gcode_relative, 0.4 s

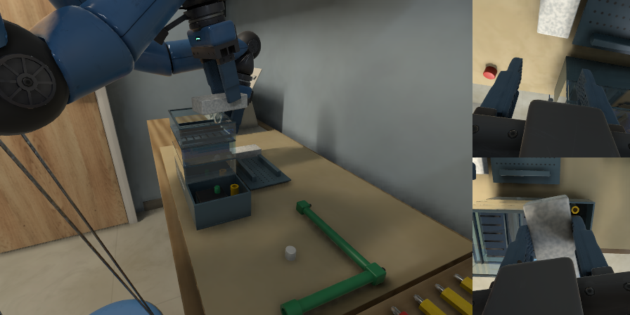R 445 50 262, 24 4 -97, 21 -98 1, 47. L 516 240 131, -26 0 -96, 0 -100 0, 64. Base. Camera 288 -417 347, 32 85 -42, 93 -36 -2

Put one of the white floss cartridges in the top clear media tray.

T1 G91 G1 X-26.3 Y29.7 Z-20.3 A-0.2 B-0.1 C-10.7 S37.4
